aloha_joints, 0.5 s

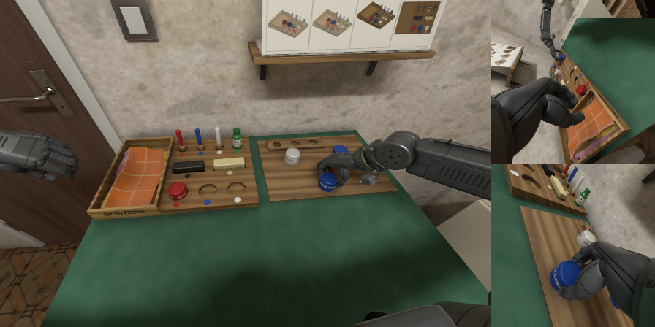R joints 103 88 -117 117 85 -40 -1, 450 -341 838, 0 0 -100, 86 51 0, 43, tips 13 11 104, 18 68 105, 3 66 106, -10 60 102, -23 62 92. L joints 94 78 -78 105 123 -77 -72, 455 299 1001, 28 -2 -96, 9 100 1, 19, tips 16 -28 105, 18 -60 105, 3 -60 105, -10 -61 102, -23 -62 92. Torso joints 626. Base. Head -12 46. Camera 131 -16 1297, 68 -14 -72, -20 -98 0
[1.641, 1.354, -1.365, 1.829, 2.153, -1.344, -1.261, 0.24, 0.016, -0.028, 0.105, 0.018, -0.060, 0.105, 0.003, -0.060, 0.105, -0.010, -0.061, 0.102, -0.023, -0.062, 0.092, 1.806, 1.530, -2.047, 2.037, 1.487, -0.704, -0.024, 0.53, 0.013, 0.011, 0.104, 0.018, 0.068, 0.105, 0.003, 0.066, 0.106, -0.010, 0.060, 0.102, -0.023, 0.062, 0.092, 0.626, 0.000, 0.000, 0.000, -0.202, 0.801]

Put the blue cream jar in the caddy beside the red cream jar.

[1.640, 1.353, -1.366, 1.828, 2.153, -1.344, -1.263, 0.23, 0.016, -0.028, 0.105, 0.018, -0.060, 0.106, 0.003, -0.060, 0.105, -0.010, -0.061, 0.102, -0.023, -0.062, 0.092, 1.846, 1.460, -1.987, 2.128, 1.387, -0.805, 0.218, 0.35, 0.014, 0.031, 0.101, 0.017, 0.053, 0.103, 0.004, 0.058, 0.104, -0.010, 0.060, 0.102, -0.023, 0.061, 0.092, 0.626, 0.000, 0.000, 0.000, -0.201, 0.801]
